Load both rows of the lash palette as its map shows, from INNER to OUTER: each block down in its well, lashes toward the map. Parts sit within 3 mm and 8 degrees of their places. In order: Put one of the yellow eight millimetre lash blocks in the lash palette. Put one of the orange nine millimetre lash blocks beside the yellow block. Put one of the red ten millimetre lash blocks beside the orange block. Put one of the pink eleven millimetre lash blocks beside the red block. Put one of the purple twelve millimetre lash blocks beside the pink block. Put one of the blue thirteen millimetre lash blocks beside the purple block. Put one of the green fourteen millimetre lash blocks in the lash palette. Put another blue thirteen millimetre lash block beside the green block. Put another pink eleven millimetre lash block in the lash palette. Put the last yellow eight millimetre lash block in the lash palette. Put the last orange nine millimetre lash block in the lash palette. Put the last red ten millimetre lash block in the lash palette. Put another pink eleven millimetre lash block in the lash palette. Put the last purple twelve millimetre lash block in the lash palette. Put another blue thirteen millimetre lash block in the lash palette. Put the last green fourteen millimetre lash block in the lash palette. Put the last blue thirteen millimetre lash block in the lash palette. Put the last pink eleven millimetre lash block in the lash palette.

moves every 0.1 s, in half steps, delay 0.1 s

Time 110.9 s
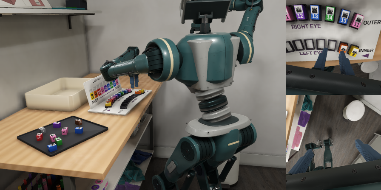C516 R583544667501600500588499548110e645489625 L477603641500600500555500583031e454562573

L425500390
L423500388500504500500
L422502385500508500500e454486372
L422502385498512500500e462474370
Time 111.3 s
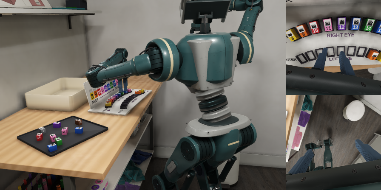C516 R583544667501600500588499548110e645489625 L461602618500600501557500582031e441563551

L424500386498518500500
L424502386498522500500
L423500388500522500500
L423500388500522500500
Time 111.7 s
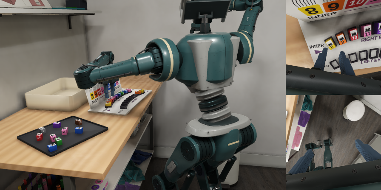C516 R583544667501600500588499548110e645488625 L445603593500600500567500574031e435557523

L424500386498522500500
L423500388498522500500
L423502388500524500500
L423502388500524500500
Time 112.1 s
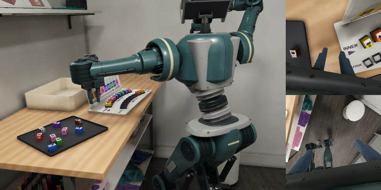C516 R583544667501600500588499548110e645488625 L428602570500600500578500562031e438546498

L423500388500522500500
L423500388500522500500
L423500388500524500500e535464455
L423500388500524500500
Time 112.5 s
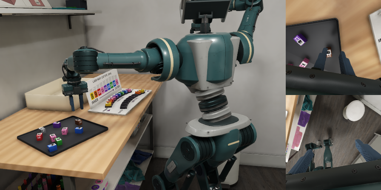C516 R583544667501600500588499548110e645488625 L412603545500600500587500548031e447533482

L423502388500524500500
L423506388500524500500
L423510390500524502500
L429514397500522502500
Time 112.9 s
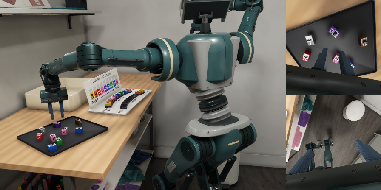C516 R583544667501600500588499548110e645488625 L396603522501600501594499533031e452529476

L440520412500518502500
L457520439500514500500
L475512465
L489506485498504501500
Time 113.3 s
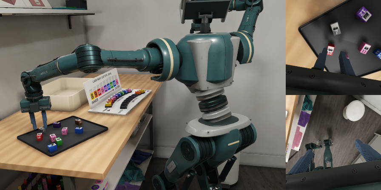C516 R583544667501600500588499548110e645488625 L384607505501600501598499522031e451530477

L497502497
hold
L500500502500500500500
L500500500
hold
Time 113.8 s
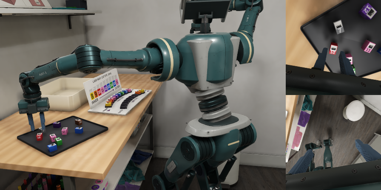C516 R583544667501600500588499548110e645488625 L383607504500600500598500520031e450531478

L500506498
L502520499
L502530499500498500500
L502532499
L500524498
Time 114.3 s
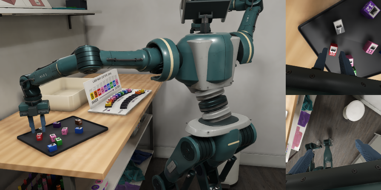C516 R583544667501600500588499548110e645488625 L384611504500600500598500521031e450531478

L500516498
L500510500
hold
hold
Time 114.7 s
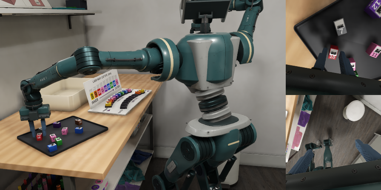C516 R583544667501600500588499548110e645488625 L384615503500600500598500521031e449532479

L500500500500500500485
hold
hold
hold
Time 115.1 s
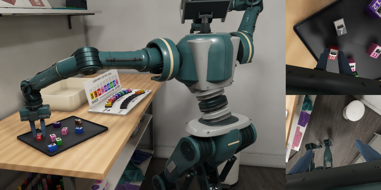C516 R583544667501600500588499548110e645488625 L384615503500600500598500521021e449532479

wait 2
L500494500500500500496
L500486500
L500470500
L501458502
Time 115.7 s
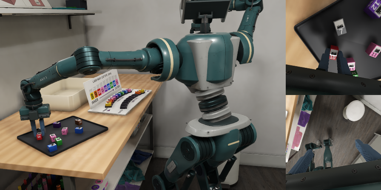C516 R583544667501600500588499548110e645488625 L384614503500600500598500521019e449532479

L507452512500498500500
L518454527500494500500
L537470554500488500500
L554484576500482500500
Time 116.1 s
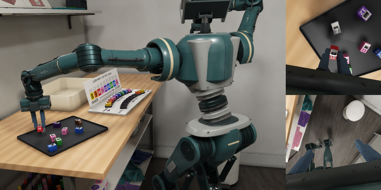C516 R583544667501600500588499548110e645488625 L386604506500600500597500523019e452529476

L566496595500478498500e500498500
L572498605500474498500e492508506
L575500612500474498500e487514511
L577500610500474500500
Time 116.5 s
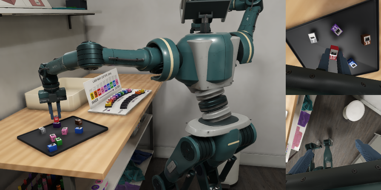C516 R583544667501600500588499548110e645488625 L399602525500600500593500538019e452528476

L575500610500472500500
L575500610500472498500
L575500610500474498500
L575500610500474500500
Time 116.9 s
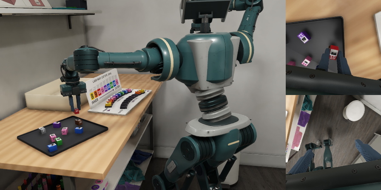C516 R583544667501600500588499548110e645488625 L415602549500600500584500555019e447533482

L575500610500472500500
L575500610500472500500
L575500610500474500500
L573500609500474500500
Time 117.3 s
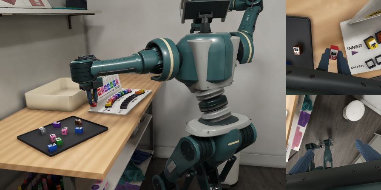C516 R583544667501600500588499548110e645488625 L431602572500600500571500570019e438546498

L573500609500474500500e485552620
L575498612502474500500e494544622
L575498612502476500500e504536624
L575500610500480500500
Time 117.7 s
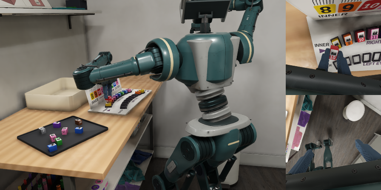C516 R583544667501600500588499548110e645488625 L447602595500600500557501582019e435558522

L575500610500486500500
L577502610
L575506610502498499500
L572510607
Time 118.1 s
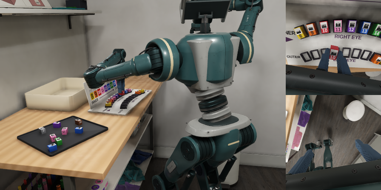C516 R583544667501600500588499548110e645488625 L463602619500600499548501588019e441563550

L564512595502500500500
L552514576
L532512548
L515508524
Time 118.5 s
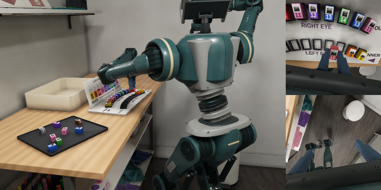C516 R583544667501600500588499548110e645488625 L477605639500600499548501588019e452565570

L504502509
hold
L500500500
hold
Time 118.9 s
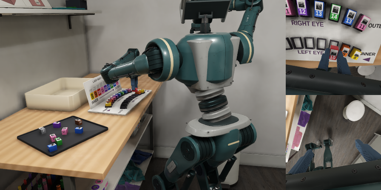C516 R583544667501600500588499548110e645488625 L479606642500600500548500588019e454565572

L500502500
L498512500
L498522500
L499526498e497502495
L500524498e499504496
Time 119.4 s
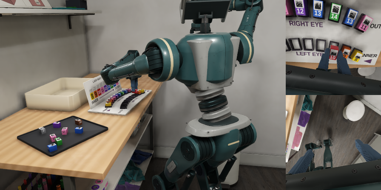C516 R583544667501600500588499548110e645488625 L479609642500600500548500588019e454566572

L500520500
L500518500
L500512500
L500508500
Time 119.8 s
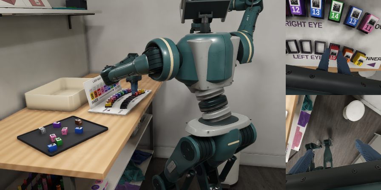C516 R583544667501600500588499548110e645488625 L479613642500600500548500588019e454567571

L500504500
hold
hold
L500502500500498500510
L500502500500498500506
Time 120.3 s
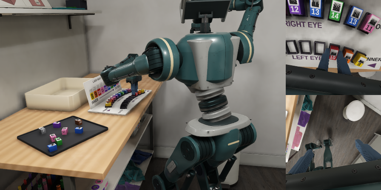C516 R583544667501600500588499548110e645488625 L479614642500600500548500588019e454567571

hold
hold
L500498500
L500492500
L500480500
